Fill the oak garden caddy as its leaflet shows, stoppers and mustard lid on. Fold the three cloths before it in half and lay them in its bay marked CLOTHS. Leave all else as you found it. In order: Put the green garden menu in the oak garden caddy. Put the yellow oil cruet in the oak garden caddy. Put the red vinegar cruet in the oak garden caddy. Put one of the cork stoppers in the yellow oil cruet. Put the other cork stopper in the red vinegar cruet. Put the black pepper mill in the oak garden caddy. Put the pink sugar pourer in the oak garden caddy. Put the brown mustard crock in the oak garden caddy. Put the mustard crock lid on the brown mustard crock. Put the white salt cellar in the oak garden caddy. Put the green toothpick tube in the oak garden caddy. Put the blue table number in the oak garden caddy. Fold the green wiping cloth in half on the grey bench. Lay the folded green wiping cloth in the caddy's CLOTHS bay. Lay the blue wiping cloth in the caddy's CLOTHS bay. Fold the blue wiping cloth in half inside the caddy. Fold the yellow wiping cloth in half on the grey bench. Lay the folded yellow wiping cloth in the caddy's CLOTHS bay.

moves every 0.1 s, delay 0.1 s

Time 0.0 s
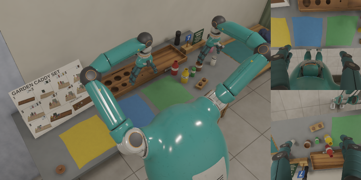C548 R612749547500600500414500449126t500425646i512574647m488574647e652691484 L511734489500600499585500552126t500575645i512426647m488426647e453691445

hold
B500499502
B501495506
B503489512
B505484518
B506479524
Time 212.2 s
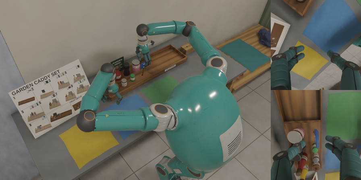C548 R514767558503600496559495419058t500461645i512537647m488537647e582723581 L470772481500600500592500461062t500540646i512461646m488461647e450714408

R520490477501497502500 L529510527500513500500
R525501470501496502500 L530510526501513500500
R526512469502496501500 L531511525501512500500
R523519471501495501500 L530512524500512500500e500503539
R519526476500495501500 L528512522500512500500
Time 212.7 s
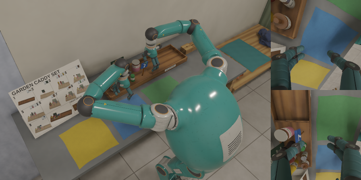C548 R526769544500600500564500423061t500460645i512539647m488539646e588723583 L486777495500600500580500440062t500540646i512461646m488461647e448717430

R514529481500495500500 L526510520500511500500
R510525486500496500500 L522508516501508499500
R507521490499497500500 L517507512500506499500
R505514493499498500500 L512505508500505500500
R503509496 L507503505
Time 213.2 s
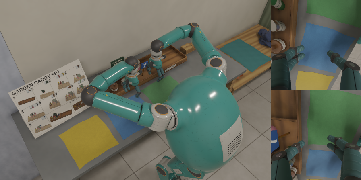C548 R531781537500600500569500428061t500460645i512539647m488539646e589729584 L497782503500600500571500429062t500540646i512461646m488461647e450720444

L503501502
hold
R500500500 L500500500
hold
R500500500 B499499499
B494495493
B485488482
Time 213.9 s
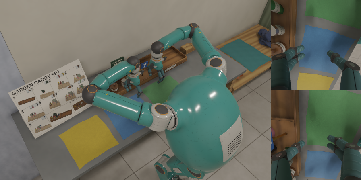C548 R532782536500600500569500428061t500460645i512539647m488539646e591730584 L498782503500600500570500429062t500540646i512461646m488461647e451720446

B475480470
B468475463
B465473460
B468475463
B475481471
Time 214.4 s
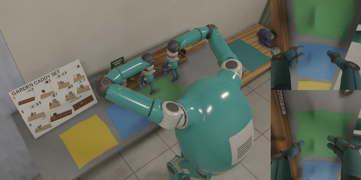C548 R562782539499600500560500420061t500460645i512539647m488539646e628730578 L524782510500600500561500421062t500540646i512461646m488461647e472720460

B486489484
hold
R496501501500499499500
hold
hold
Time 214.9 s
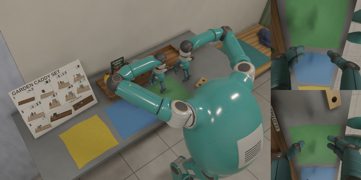C548 R571782539500600500557500418061t500460645i512539647m488539646e636730576 L532782512500600500557500418062t500540646i512461646m488461647e476720462

hold
hold
hold
R500503500 L500503500
R501506500 L501506500
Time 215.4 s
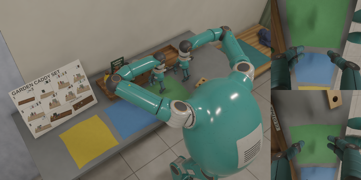C548 R571782539500600500557500418061t500460645i512539647m488539646e636730576 L532782512500600500558500418062t500540646i512461646m488461647e476720462

R501511501500499500500 L502512499500499500500
R500516501 L502518499
R501522501500499500500 L503523499500499500500
R501525502500498500500 L503526499
R501526502 L503528499500499500500
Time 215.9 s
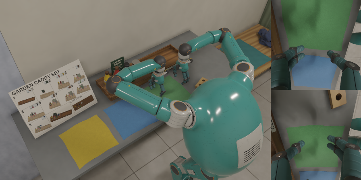C548 R572791539500600500559500419061t500460645i512539647m488539646e636736576 L534791511500600500559500419062t500540646i512461646m488461647e476726464

R500526501 L502527499
R501524500 L500524499
R500519500 L500521500
R500513500 L500515500
R500508500 L500509500e499502500
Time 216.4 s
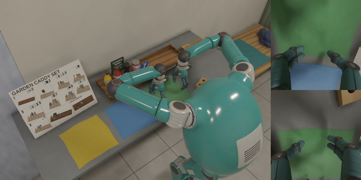C548 R572803540500600500559500419061t500460645i512539647m488539646e637742576 L534804511500600500559500419062t500540646i512461646m488461647e476733465

hold
R500501500
hold
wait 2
R500501500 L500501500
R500502500 L500503500
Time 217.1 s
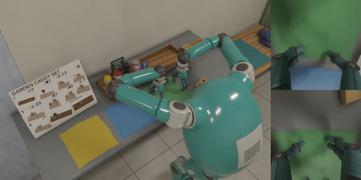C548 R572804540500600500559500419061t500460645i512539647m488539646e637743576 L534805511500600500559500419062t500540646i512461646m488461647e476733466

R500503500 L500503500
R500503500 L500503500
R500503499 L500503500
R500503499 L500503500
R500503500 L500503500
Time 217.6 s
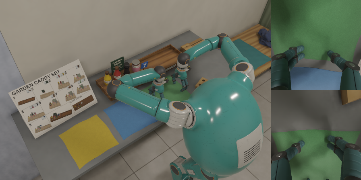C548 R572806540500600500559500419061t500460645i512539647m488539646e637744576 L534807511500600500559500419062t500540646i512461646m488461647e476734466

R500503501 L500503500
R500503500 L500503500
R500504500 L500503500
hold
L500503500
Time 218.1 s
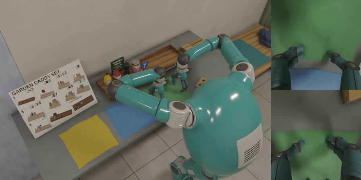C548 R572807540500600500559500420061t500460645i512539646m488539646e637745576 L534808511500600500559500419062t500540645i512461646m488461646e476734466

hold
Ri500500501
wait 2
R500503500500500500500m500501501 Lm500500501
R500503500499500500500
R500502501 L500502500t500501500
hold
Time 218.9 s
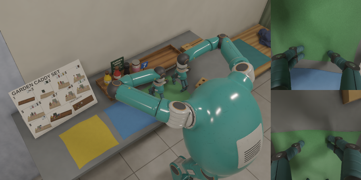C548 R572807540501600498560498420061t500460645i512539647m488539647e637745576 L534808511500600500559500419062t500540645i512461646m488461646e476734466

R500503500
hold
Rm500501500
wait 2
Rt500505500i500495500m500495500 Lt500495500i500505500m500505500
R500503500500500500500 L500503500
hold
Rt500505500i500495500m500495500 Lt500495500i500505500
Rm500495500 Lt500495500i500505500
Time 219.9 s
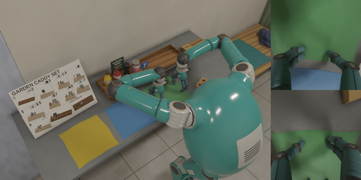C548 R572807540501600498560498420059t500462645i512538647m488537647e637745576 L534808511499600500559501419058t500539646i512465646m488462647e476734466

Rt500505500i500499500 Lt500495500m500501500
Rt500505500m500495500 Lt500495500i500505500
Rt500505500m500494500 Lt500495500i500505500
Rt500502500 Lt500499500m500501500
Rt500500499 Li500504500m500501500
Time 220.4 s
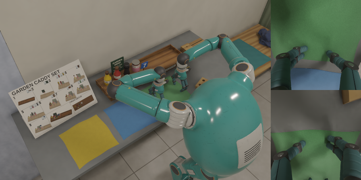C548 R572807540501600498560498420056t500464646i512538647m488536647e637745576 L534808511500600500559500419053t500537646i512472646m488461647e476734466

Rt500507499i500495500m500494499 Li500504500
R500503501t500520496i500485498m500485497 Li500504500
Rt500531491i500476495m500476494 Li500504500
R500503501500501500500t500531488i500472493m500474493 Li500504500
Rt500524490i500474493m500479494 Li500504500
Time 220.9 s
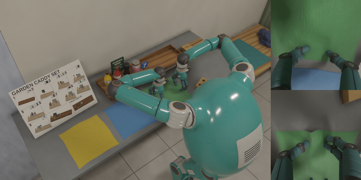C548 R572807540501600498560498420019t500485641i512524644m488519644e637745576 L534808511500600500559500419051t500538646i512477646m488461646e476734466

Rt500515494i500483495m500484495 Lt500499500i500504500
R500501500t500511497i500487497m500487497 Li500505500
R500502500t500512496i500487496m500486495
R500503501t500513495i500485495m500485494 Li500505500
R500504501t500514494i500484494m500483493 Lt500499500i500505500m500499500
Rt500514493 Li500506500
R500503500 L500503499t500494499i500505498m500505500
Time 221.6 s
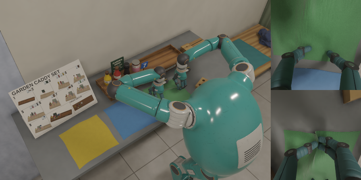C548 R572807540501600498559498419000t500497638i512513644m488511644e637745576 L534808511500600500559501419049t500538646i512482647m488461646e476734466

Rt500515492i500482493m500481492 Lt500481496i500514495m500515498
Lt500469490i500522490m500524495
Lt500468489i500523490m500527494
Lt500477490i500519492m500524493
R500503501 L500501500t500486495i500514496m500517496
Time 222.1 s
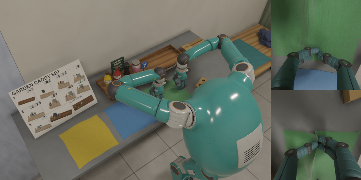C548 R572807539501600498559498419000t500496639i512512644m488511644e637745576 L534808511500600500559500419000t500507637i512502639m488487641e476735466

R500500500 L500500500t500510509i500492508m500494506
Ri500482492 Lt500510509i500493507m500492507
Rt500516491m500481491 Lt500507507i500496505m500494506
Rt500517491i500481492 Lt500501503i500501502m500499503
Lt500497501m500502501
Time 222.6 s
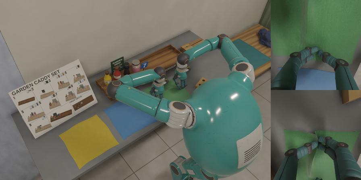C548 R572807539501600498559498419000t500496639i512512645m488511645e637745576 L534808511500600500559500419002t500513645i512499646m488488646e476735466

Rt500516491i500482492m500481491 Lt500503500i500486501m500497501
R500500499t500505497i500491496m500491496 L499501500t500514500i500474500m500486501
R501499498t500482505i500511501m500512501 L499500501t500525499i500467498m500475500
R502499498t500466506i500525502m500526502 L500498500t500536498i500459496m500463499
R502500498t500462506i500528502m500530502 L500498500t500537497i500466499m500457496
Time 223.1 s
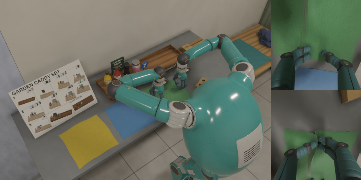C548 R572807539501600498559498419019t500483644i512520646m488519646e637745576 L534807511500600500559500419048t500534645i512469645m488468647e476734466

R502500497t500476502i500520501m500521501 L500498500t500527499i500472501m500463496
R502500497t500488500m500509500 Lt500522501i500478502m500477500
R501501498t500494500i500503500 Lt500521501i500477501m500482501
R501501498t500499500 Lt500513502m500491503
R502500497
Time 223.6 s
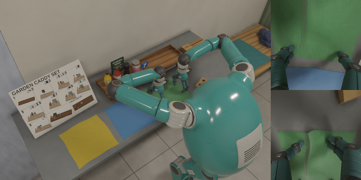C548 R573807538501600498559498419063t500458646i512539647m488539647e637745576 L534807511500600500559500419126t500573645i512428646m488426645e476734466

R502500497t500501500 Lt500502500m500500501
R502500497
R502500497t500501500
R502500497
R502500498
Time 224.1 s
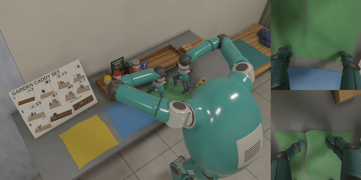C548 R574806536501600498559498419063t500459646i512539647m488539647e637745576 L534807511500600500559500419126t500575645i512426646m488426647e476734466

R502500498
R502500498
R502501497
R501501497
R501500497
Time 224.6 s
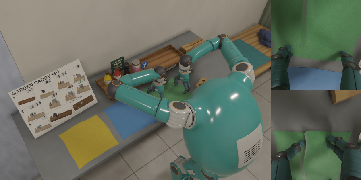C548 R575807535501600498559498419063t500459646i512539647m488539647e637745576 L534807511500600500559500419126t500575645i512426646m488426647e476734466

R502500497
R502500497t500501500
R502500498
hold
hold
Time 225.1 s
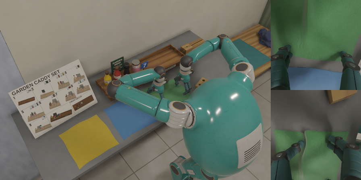C548 R576806533501600498559498419062t500460646i512539647m488539647e637745576 L534807511500600500559500419126t500575645i512426646m488426647e476734466

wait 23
L500501501
L502502501
L502503501
L502504501
L501504501
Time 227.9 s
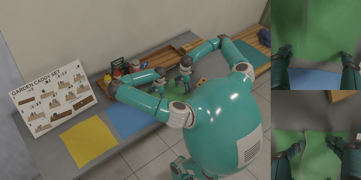C548 R576806533501600498559498419062t500460646i512539647m488539647e637745576 L535808511500600500559500419126t500575645i512426646m488426647e476735467

L501504501
hold
hold
L501503500t500499501m500499500
hold
R500500500 Li500500501
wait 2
L500503500t500492500i500509500m500508500
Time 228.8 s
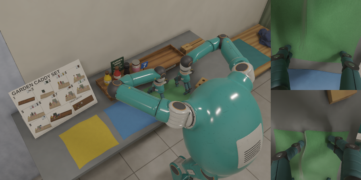C548 R576807533501600498559498419062t500460646i512539647m488539647e637745576 L535808511500600499559499419126t500575646i512426647m488426647e477735467

L500502501t500488500i500512500m500512500
Lm500512500
L500502500t500488500i500512500m500512500
Lt500490500i500512500m500512500
L500503499i500505500m500506500
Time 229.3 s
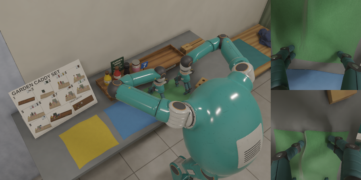C548 R576806533501600498559498419062t500460646i512539647m488539647e637745576 L535808511500600500559500419110t500565645i512438647m488438646e477735467

Lt500491500i500505500m500506500
Lt500496502i500506501m500507501
Lt500483503i500518501m500519501
Lt500468501i500529500m500529500
Lt500463499i500531499m500531499
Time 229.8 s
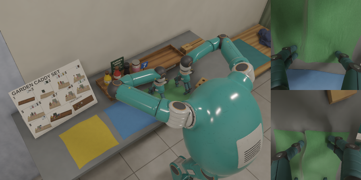C548 R576806533501600498559498419062t500460646i512539647m488539647e637745576 L535808511500600500559500419095t500559646i512447647m488447646e477735467

Lt500467497i500524498m500525498
L497504502t500476496i500514498m500515498
L497503503t500487497i500506499m500505499
Lt500489497i500508499m500507499
Lt500495499i500506500m500506500
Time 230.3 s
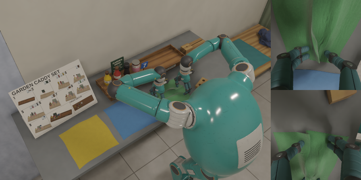C548 R576807533501600498559498419062t500460646i512539647m488539647e637745576 L535808511501600499559499419036t500529644i512475645m488476645e477735467

Lt500498501i500504501m500504501
L500502499
L500503499t500502501m500501501
hold
hold
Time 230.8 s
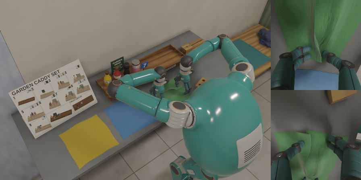C548 R576807533501600498559498419062t500460646i512539647m488539647e637745576 L535808512500600501559501419029t500526645i512479646m488481646e477735467

Lt500502501
Lm500500501
Lt500502501
hold
hold
L500500500500500500500
hold
hold
hold
L500500500
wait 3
Lt500501500m500499500
L500502499t500508501i500490502m500490502
L500503499499500500500t500521501i500475502m500474502
L500503499t500528501i500466501m500465501
Lt500526499i500466499m500463499
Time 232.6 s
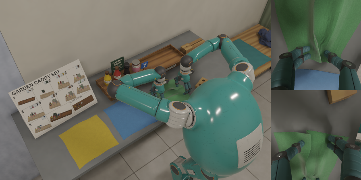C548 R576806533501600498559498419062t500460646i512539647m488539647e637745576 L535808511500600500559500419049t500539646i512471647m488474647e477735467

Lt500520497i500469497m500465497
Lt500513497i500475496m500471496
Lt500509498i500489498m500478496
Lt500505499i500502501
Lt500503500i500508502m500504501
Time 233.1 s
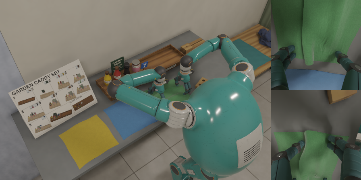C548 R576807533501600498559498419062t500460646i512539647m488539647e637745576 L535808512499600500559500419111t500562644i512435645m488432644e477735467

Lt500501500i500508502m500512503
Lt500487502i500509502m500513504
Lt500473501i500518502m500518503
L501502499t500460498i500527501m500526502
Lt500461496i500527500m500527501
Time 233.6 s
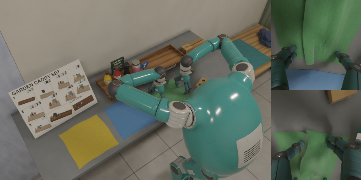C548 R576806533501600498559498419062t500460646i512539647m488539647e637745576 L535808511500600500559500419091t500553645i512446647m488444647e477735467

hold
Lt500492498i500511499m500515499
Lt500493499i500515497m500524497
Lt500498501i500508498m500519498
Rt500499500 Lt500500501i500504499m500514498
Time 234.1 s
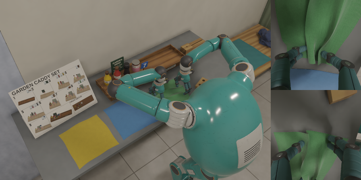C548 R576807533501600498559498419062t500460646i512539647m488539647e637745576 L535808512499600501559502419035t500519642i512473646m488461647e477735467

Lt500501502i500501501m500509500
Lt500502502i500499501
Lt500502502i500499501m500506500
Lt500502501
Lt500502501
Lt500503501
Li500499500
hold
Li500498500m500505500
hold
Lt500503501
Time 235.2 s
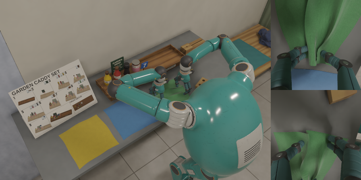C548 R576807533501600498559498419062t500460646i512539647m488539647e637745576 L535808512499600501559501419035t500521644i512472646m488465647e477735467

Lt500504502i500498501m500504501
Lt500517505i500487504m500493503
L501502498500500499500t500540505i500470504m500474503
Lt500550502i500462501m500466501
Lt500553496i500461496m500469497
L503507494499500500500t500551490i500477496m500481496
Lt500542484i500489497
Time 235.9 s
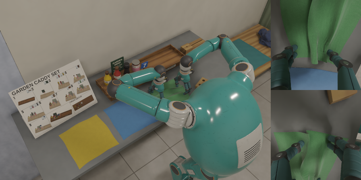C548 R576807534501600498559498419062t500460646i512540647m488539647e637745576 L534807512500600501559501420108t500557651i512432648m488432648e476734467

Ri500499500 Lt500527486i500498499
L500501500t500502499
Lt500490506
Lt500487508
Lt500491505
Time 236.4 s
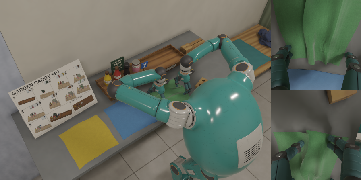C548 R576806533501600498559498419062t500459646i512539647m488539647e637745576 L535808511499600501559501419126t500582642i512426646m488426647e476735467

L500501500t500494502
Lt500494502
Lt500494502
Lt500494502
L499501501t500494503
Lt500494503
Lt500493503
hold
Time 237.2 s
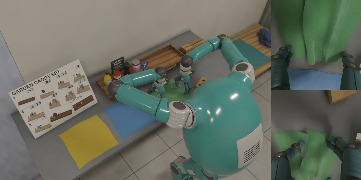C548 R576806533501600498559498419062t500459646i512539647m488539647e637745576 L535808511500600500559501419126t500577645i512426646m488426646e476735467

L499500501
hold
L499501501t500494502
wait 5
Lt500496502
L499500501
hold
L500501501
hold
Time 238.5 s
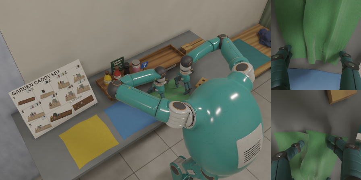C548 R576807533501600498559498419062t500459646i512539647m488539647e637745576 L535808511499600501559501419126t500574646i512426646m488426646e476735467

hold
Lt500497501
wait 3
L500500500t500494500i500505500m500505500
Lt500488500i500512500m500512500
Li500512500m500512500
Lt500490500i500511500m500511500
Lt500492500i500511500m500511500
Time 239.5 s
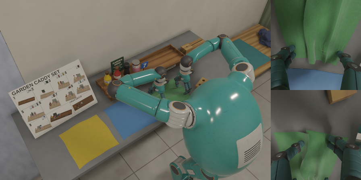C548 R576807533501600498559498419062t500459646i512539647m488539647e637745576 L535808511499600501559501419107t500564646i512439647m488439647e477735467

Lt500493500i500512500m500511500
Lt500493500i500511500m500511500
Lt500493500i500511500m500511500
Lt500492500i500512500m500512500
Lt500491500i500512500m500512500
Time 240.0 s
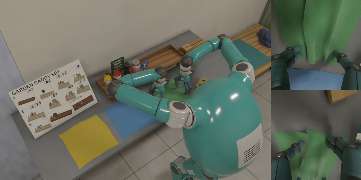C548 R576807533501600498559498419062t500459646i512539647m488539647e637745576 L535808511499600501559501419082t500555646i512456647m488455647e476735467

Lt500490500i500512500m500512500
Lt500490500i500512500m500512500
Lt500490500i500512500m500512500
Lt500490500i500505500m500505500
Lt500489500i500505500m500506500
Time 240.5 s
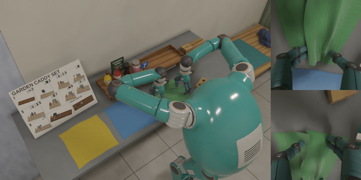C548 R576807533501600498559498419062t500459646i512539647m488539647e637745576 L535808511499600501559501419054t500542646i512472647m488470647e476735467

Lt500488500m500505500
Lt500488500
Lt500499499i500502499m500502499
Lt500486497i500513497m500513497
Lt500475491i500522493m500522493
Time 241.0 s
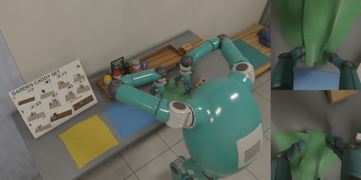C548 R576807533501600498559498419062t500459646i512539647m488539647e637745576 L535808511499600501559501419038t500532645i512477646m488476646e477735467

Lt500469488i500525491m500525491
Lt500479492i500519494m500519494
L500499500t500494499i500508499m500508499
L500498500t500500502i500504501m500503501
L500497500t500502503i500501502m500501502
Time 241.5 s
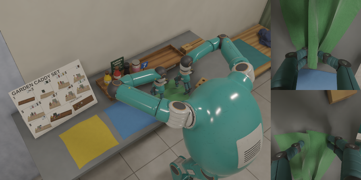C548 R576807533501600498559498419062t500459646i512539647m488539647e637745576 L535807511499600501559501419002t500513641i512494643m488493643e476735467

L500497500t500503502i500500501m500500501
L500497500500501500500t500503502i500500501m500499501
L500496500t500503502i500499501m500499501
L500496500t500503502m500498502
L500495500t500505502i500487502m500488502
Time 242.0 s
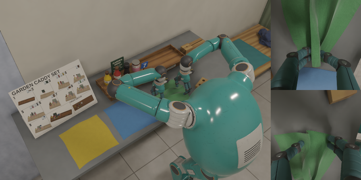C548 R576807533501600498559498419062t500459646i512539647m488539647e637745576 L535806511499600501559501419007t500517644i512493645m488492645e476734466

L500495500t500509501i500482501m500483501
L500496500t500508501i500484501
L500498500
hold
hold
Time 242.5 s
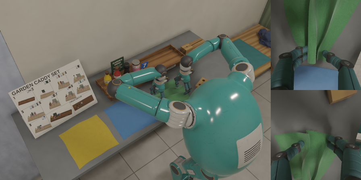C548 R576807533501600498559498419062t500459646i512539647m488539647e637745576 L535804511499600501559501419033t500526645i512476646m488475646e476733466

R500498500t500492500i500509500m500509500 Lt500508500i500491500m500492500
R500497500t500484500i500517500m500517500 Lt500517500i500483500m500484500
R500496500t500478500i500524500m500524500 Lt500524500i500476500m500477500
R500496500t500473499i500527499m500526499 Lt500527500i500473500m500473500
R500496500t500478499i500516500m500516500 Lt500525500i500472500m500474500
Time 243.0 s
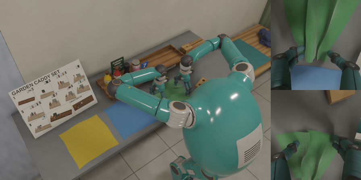C548 R576805533501600498559498419107t500438646i512562647m488562647e637744576 L535804511499600501559501419078t500548646i512453647m488454647e476733466

R500497500t500488499i500512499m500512499 Lt500525500i500476500m500476500
R500498500t500496500 Lt500516500m500484500
Lt500509500i500490499m500488499
Lt500506499
Lt500503499m500497500
